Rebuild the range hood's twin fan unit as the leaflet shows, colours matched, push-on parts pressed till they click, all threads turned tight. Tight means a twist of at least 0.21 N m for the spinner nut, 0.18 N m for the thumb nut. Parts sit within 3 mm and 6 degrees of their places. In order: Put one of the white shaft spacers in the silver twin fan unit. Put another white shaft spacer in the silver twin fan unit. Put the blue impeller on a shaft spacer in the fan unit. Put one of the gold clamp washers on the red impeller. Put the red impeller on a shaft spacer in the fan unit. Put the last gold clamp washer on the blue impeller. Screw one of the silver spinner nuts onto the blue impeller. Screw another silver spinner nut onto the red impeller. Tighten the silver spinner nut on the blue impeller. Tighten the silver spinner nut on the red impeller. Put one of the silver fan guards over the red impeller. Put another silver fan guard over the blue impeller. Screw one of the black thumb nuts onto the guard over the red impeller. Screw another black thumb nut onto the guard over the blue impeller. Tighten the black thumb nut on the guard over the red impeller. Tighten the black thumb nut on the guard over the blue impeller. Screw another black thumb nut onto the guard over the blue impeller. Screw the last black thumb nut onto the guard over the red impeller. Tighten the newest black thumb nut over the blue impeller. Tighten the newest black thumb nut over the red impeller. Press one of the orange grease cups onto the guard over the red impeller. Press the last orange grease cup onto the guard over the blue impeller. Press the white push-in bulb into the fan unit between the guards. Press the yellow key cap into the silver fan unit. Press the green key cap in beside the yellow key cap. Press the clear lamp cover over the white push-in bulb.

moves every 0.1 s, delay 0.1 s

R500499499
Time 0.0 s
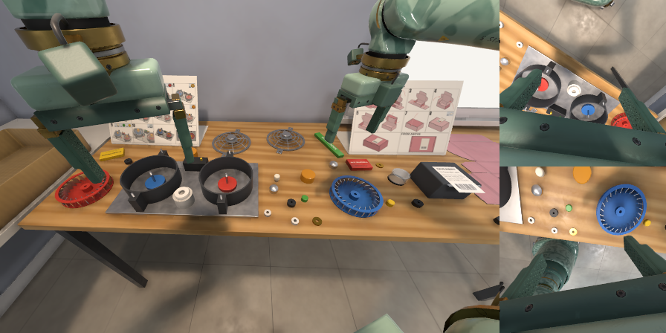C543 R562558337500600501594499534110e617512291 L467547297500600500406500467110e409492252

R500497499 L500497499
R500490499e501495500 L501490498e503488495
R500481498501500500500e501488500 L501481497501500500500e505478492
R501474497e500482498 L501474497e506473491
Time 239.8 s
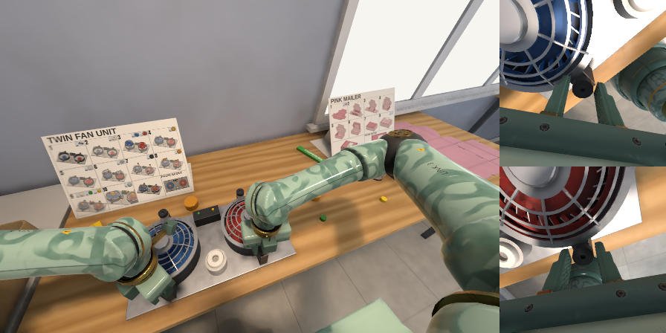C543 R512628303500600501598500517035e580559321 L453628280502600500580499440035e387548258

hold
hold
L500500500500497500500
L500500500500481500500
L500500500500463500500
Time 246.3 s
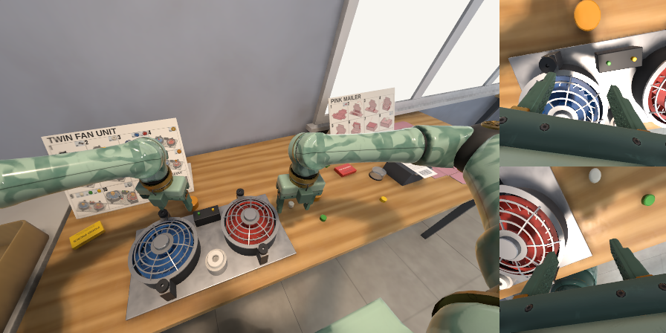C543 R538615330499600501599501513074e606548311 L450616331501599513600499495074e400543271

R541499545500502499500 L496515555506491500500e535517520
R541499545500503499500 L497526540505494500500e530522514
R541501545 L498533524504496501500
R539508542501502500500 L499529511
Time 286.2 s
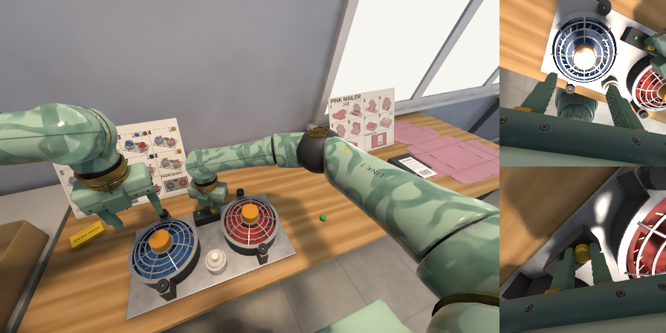C542 R472633338500600501598500481021e539557322 L444591304501600501588499547070e389520257

R500497499
hold
hold
R500498500500500500513
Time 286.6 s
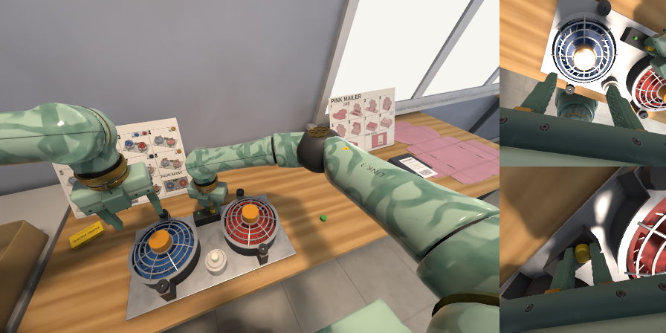C543 R472633338500600500598500481021e539557321 L444591303501600501588499547070e389520256

R500499500
hold
hold
R501500499
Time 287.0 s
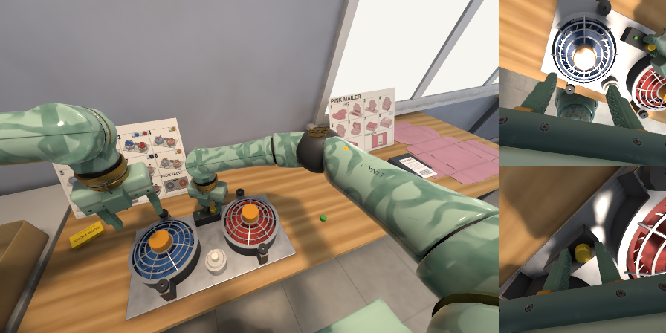C543 R472633338500600500598500481034e539557322 L444591304501600501588499547070e389520257

hold
hold
hold
R500490500
R501478500
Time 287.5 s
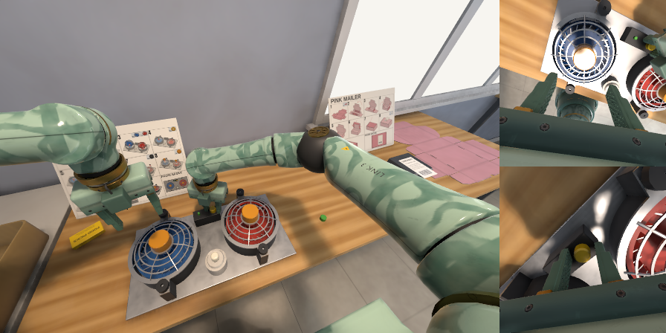C543 R472633338500600500598500481034e539557322 L444591304501600501588499547070e389520257

R506462500
R515453499500499500510
R533458499
R551471499
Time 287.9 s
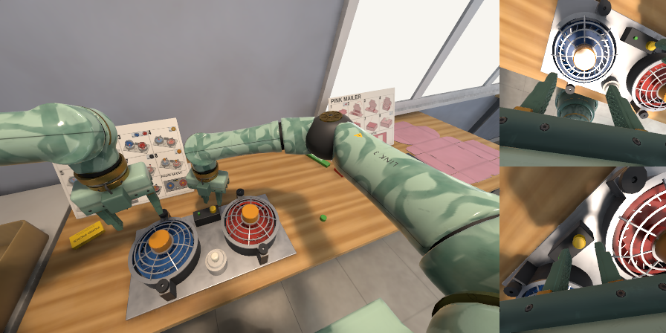C543 R476616338499600501598501482044e549545325 L444591304501600501588499547070e389520257

R562485500
R565495500
R566500500
R567500500
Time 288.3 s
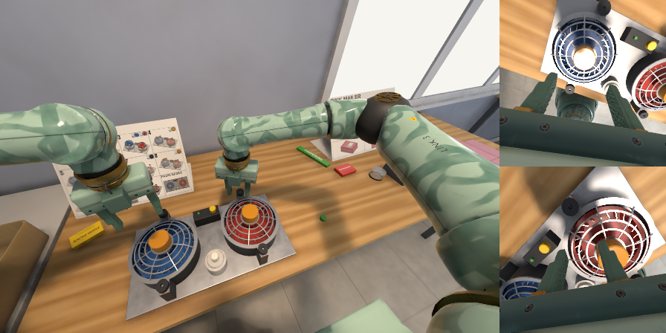C543 R502611338499600502598502482044e575542324 L444591304501600501588499547070e389520257

R567500499
R567500499
R567501499
R567501500499501499500
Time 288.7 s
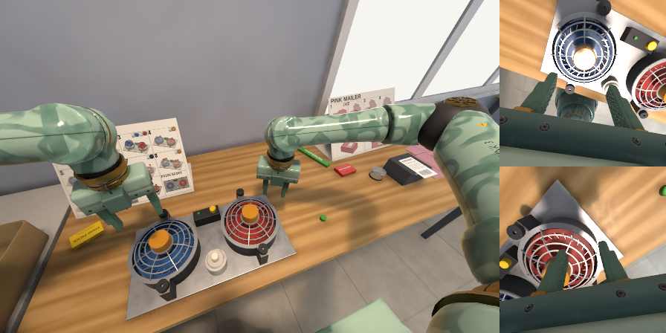C543 R530611338499600502598501482044e601542315 L444591304501600501588499547070e389520257

R567503500
R565507499
R560519499
R552532500
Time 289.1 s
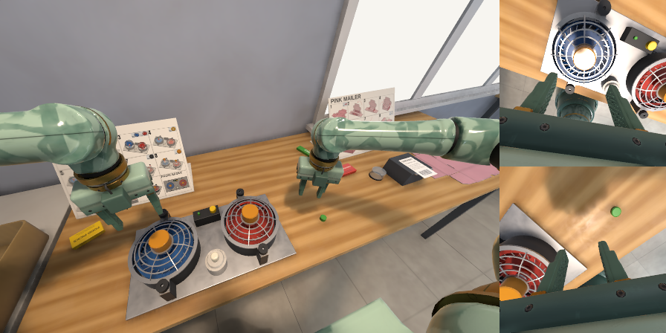C543 R557613338499600502598501481044e619544299 L444591304501600501588499547070e389520257

R537541500
R521542500
R509533500
R503520500
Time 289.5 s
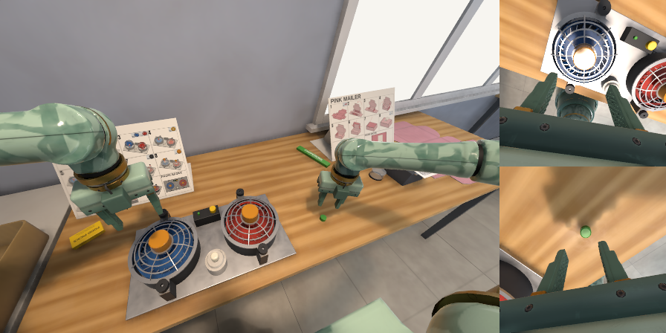C543 R571630338500600501598500481044e622549295 L444591304501600501588499547070e389520257

R501509499
hold
hold
hold
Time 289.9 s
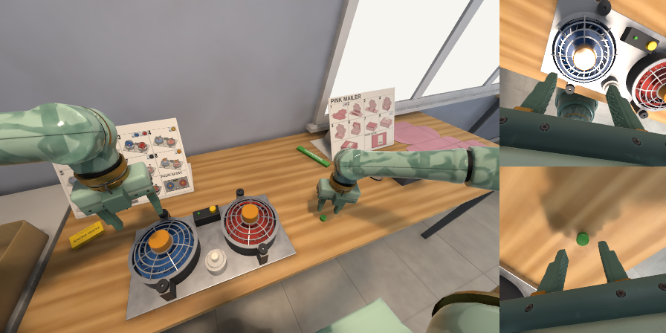C543 R571634338501600501598500481044e622549295 L444591304501600501588499547070e389520257

R499506500
R500513500
R500521500
R500525500
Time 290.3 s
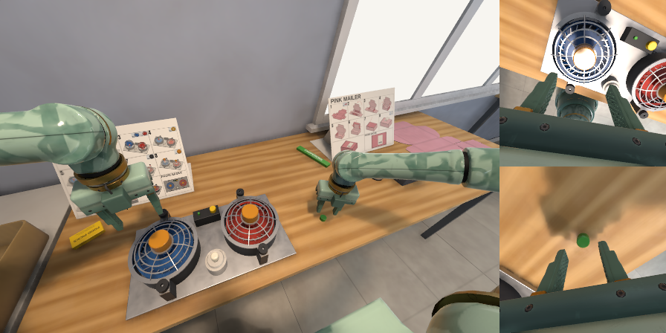C543 R571636338501600501598500481044e621550296 L444591304501600501588499547070e389520257

R500521499
R500513499
R500508499
R500506499
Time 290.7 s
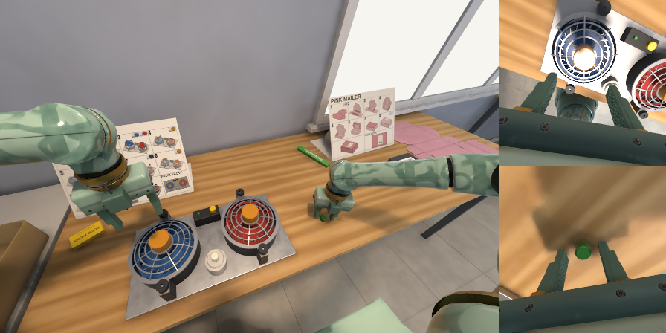C543 R571645338501600501598500481044e619553298 L444591304501600501588499547070e389520257

R500503500
hold
hold
R500499499500500500460
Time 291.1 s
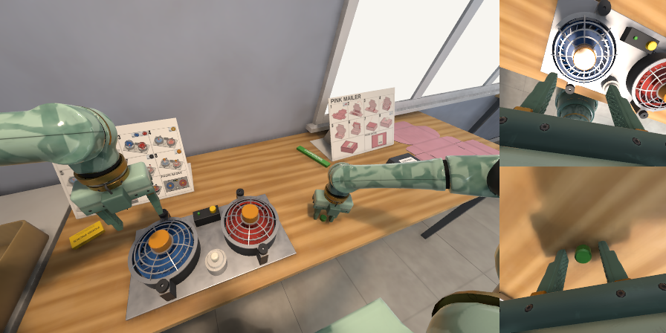C543 R571647338501600501598500481044e618554299 L444591304501600501588499547070e389520257

R500499500500500500460
R500500500500500500471
hold
hold
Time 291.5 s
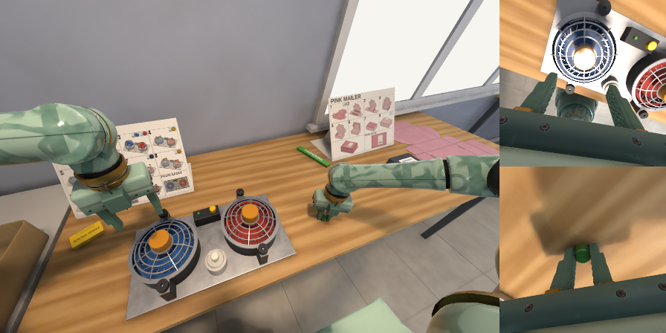C543 R571647338501600501598500481021e618554299 L444591304501600501588499547070e389520257

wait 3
R500490499 L493500496500496500500
R500478499 L485500491500492500500
R500461499 L476499486500487500500
R499448500 L472499483500484500500
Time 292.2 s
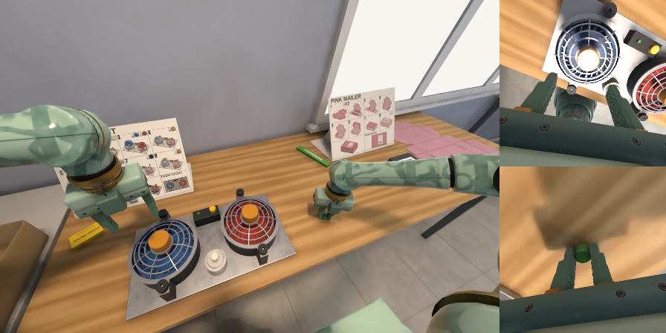C543 R571643338500600501598500481021e620552297 L441591302501600501585499552070e387520254

R493441500 L477499485500487500500e487495477
R485439499e502482500 L485500490500491500500e493496486
R472444499 L493500496e497500494
R458453499
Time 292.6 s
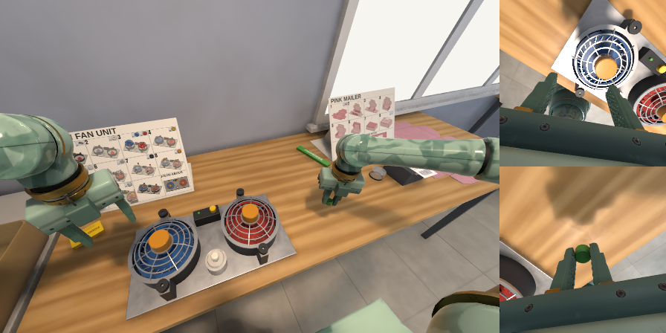C542 R568619338500600502598500481021e623545294 L431591296501600501574498567070e381519245

R446467498
R438479497
R436490497
R434496497
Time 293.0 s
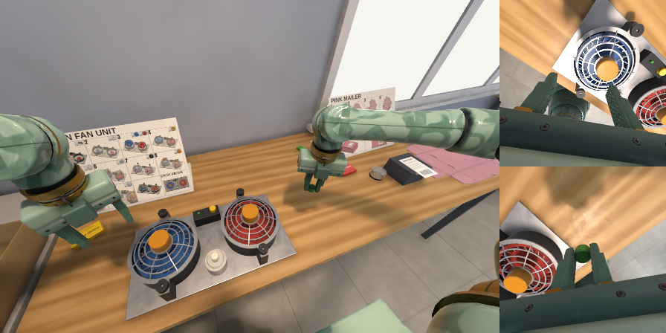C543 R547603337501600501598500481021e612540307 L431591296501600501573499568070e381519244

R433499497
R433500497
R434500497
R433500497
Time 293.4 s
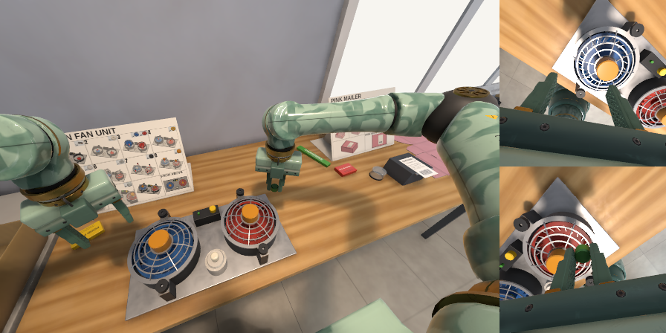C543 R515603336501600501598499481021e581537323 L431591296501600501573499568070e381519244

R433500497
R433500497
R434504497
R436510497
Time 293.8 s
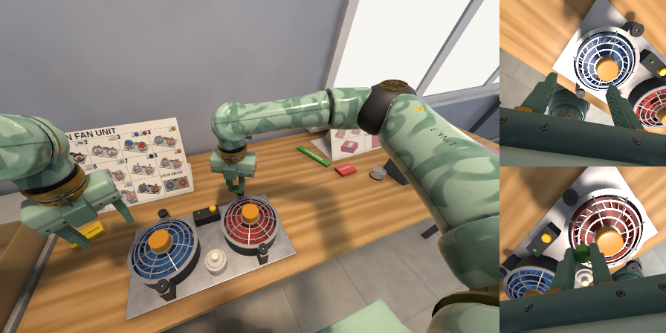C543 R487603335501600500598499481021e554537325 L431591296501600501573499568070e381519244

R442523497
R451537498
R467545499
R482545500
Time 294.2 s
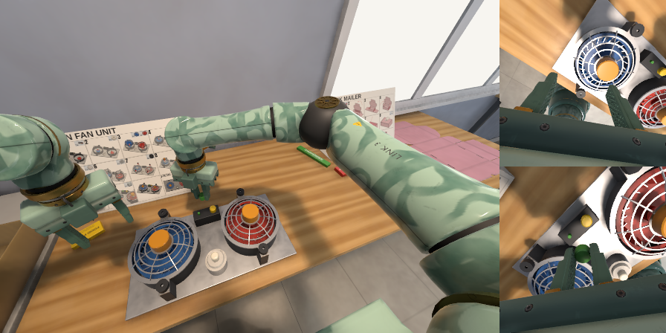C543 R466612334501600499598499481021e535544322 L431591296501600501573499568070e381519244

R493534500
R498522500
R500511501
hold
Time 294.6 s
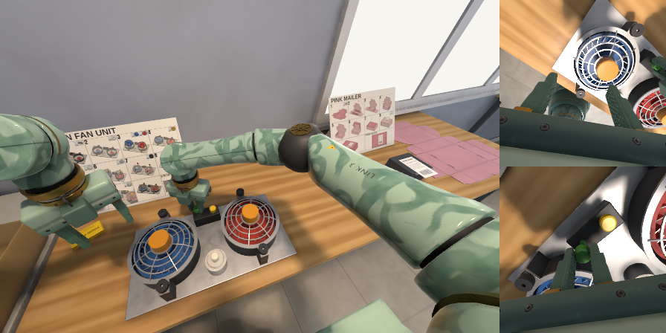C543 R461627334500600500598500481021e529555318 L431591296501600501573499568070e381519244

hold
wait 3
R501500499
hold
hold
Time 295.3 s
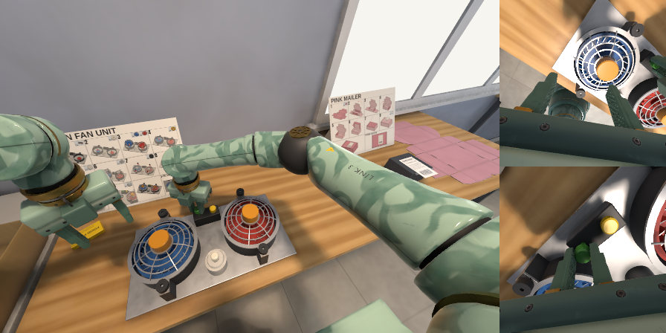C543 R461628334500600500598500481021e529555318 L431591296501600501573499568070e381519244

R501499500
hold
R500500500
R500503500
R500507499501500500500
R500508499
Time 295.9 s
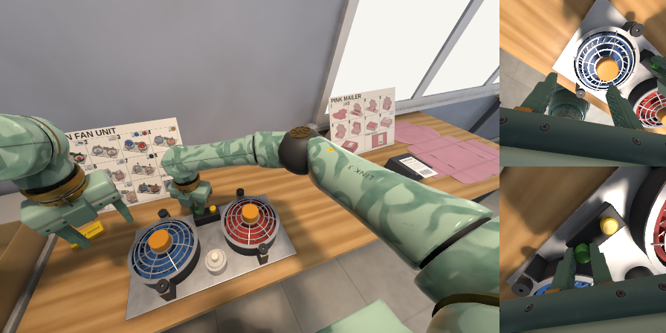C543 R461628334500600500598500481021e529555318 L431591296501600501573499568070e381519244

R500506499
hold
hold
hold
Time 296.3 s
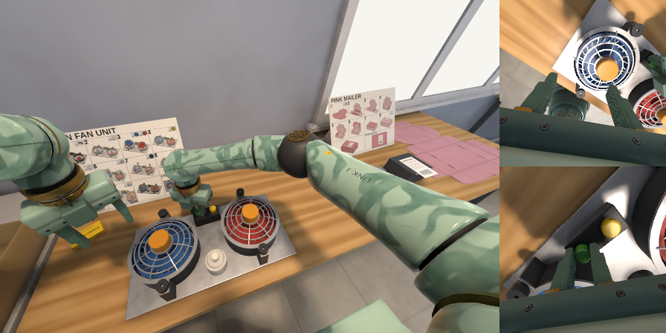C543 R461631334500600501598500481021e529557318 L431591296501600501573499568070e381519244

R500503500
R500506500
R501506500
R501505499
hold
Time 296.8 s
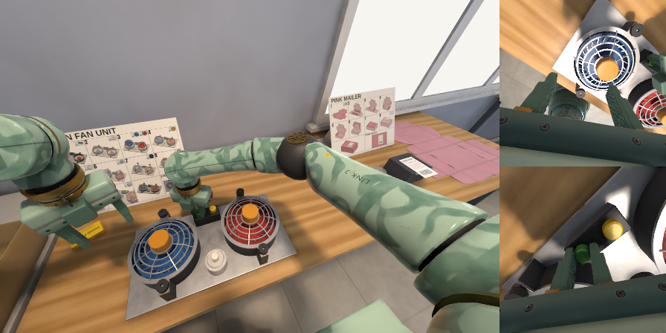C542 R461633334500600501598500481021e528558318 L431591296501600501573499568070e381519244

hold
hold
hold
R501500499
R501498499
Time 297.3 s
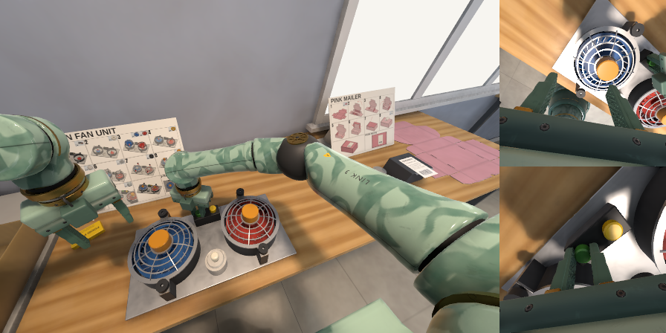C543 R461633334500600501598500481021e529558318 L431591296501600501573499568070e381519244

R501497499
hold
hold
R500498499500500500513
hold
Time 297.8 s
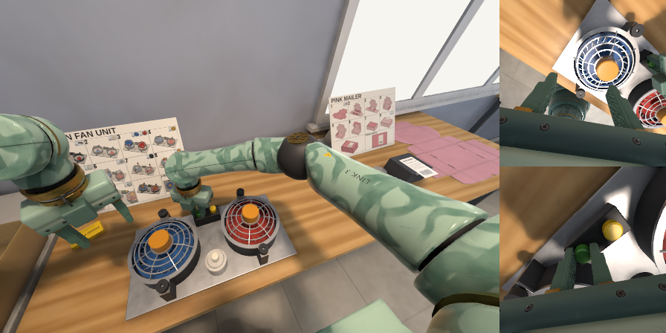C543 R461633334500600500598500481033e529558317 L431591296501600501573499568070e381519244

R501499499
hold
hold
R500500500
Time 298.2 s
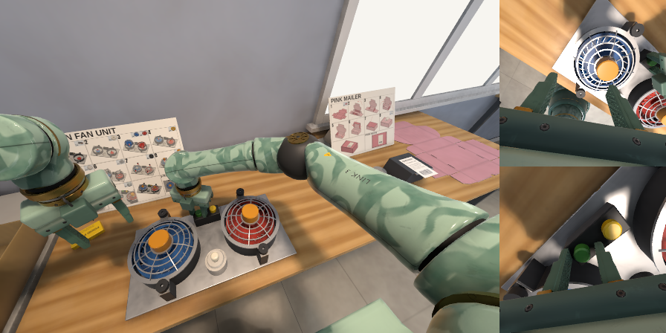C543 R461633334500600500598500481034e529558318 L431591296501600501573499568070e381519244

hold
hold
R500492499
R500484499
R500482500
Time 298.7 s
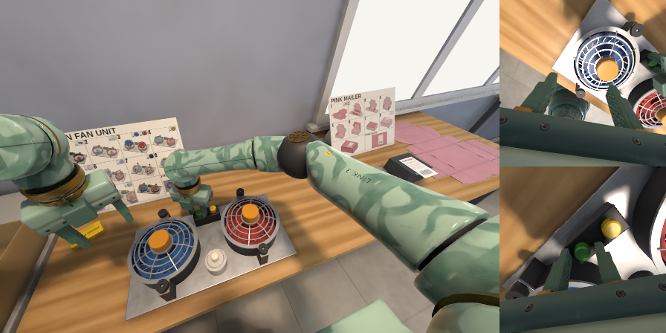C543 R461631334500600500598500481034e529557318 L431591296501600501573499568070e381519244

R501483500501499499500
R505475501501500499500
R511465504501501500540
R527463509503502500540
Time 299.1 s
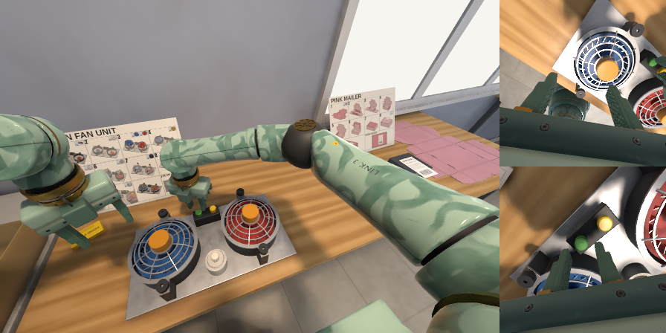C543 R463619335500600502598500481052e533549320 L431591296501600501573499568070e381519244

R544470514505503499526
R555483517505505498500
R560493519506505498500
R562499520506505498500
